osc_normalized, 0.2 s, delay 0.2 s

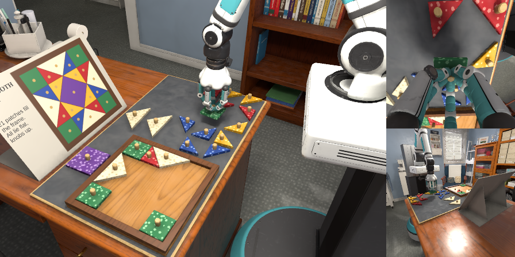R 438 -96 87, 0 0 -100, -39 92 0, 8, tips 0 -12 146, 11 -4 147, 7 10 147, -8 10 147, -12 -4 146. Base. Camera 241 770 704, 23 -74 -63, -95 -30 1

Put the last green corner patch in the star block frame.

[-0.012, 0.300, 0.011, 0.004, 0.001, 0.012, 1.00, 0.000, 0.008, -0.006, -0.021, 0.009, -0.015, -0.009, -0.016, -0.016, 0.012, -0.012, -0.015, 0.021, 0.003, -0.015, 0.000, 0.000, 0.000]
